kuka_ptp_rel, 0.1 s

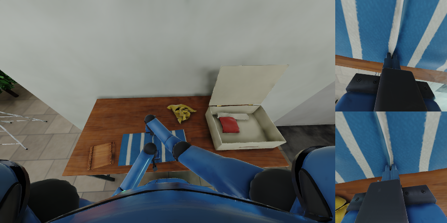R joints -36 33 47 0 -79 -147, 509 97 16, 0 0 -100, -5 100 0, 4. L joints -29 -14 107 0 -93 32, 312 86 16, 0 0 -100, 6 -100 0, 4. Torso joints 756. Base. Camera 101 -4 873, 60 -2 -80, -4 -100 0

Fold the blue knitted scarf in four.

R: GRIP(0.0)
L: GRIP(0.0)
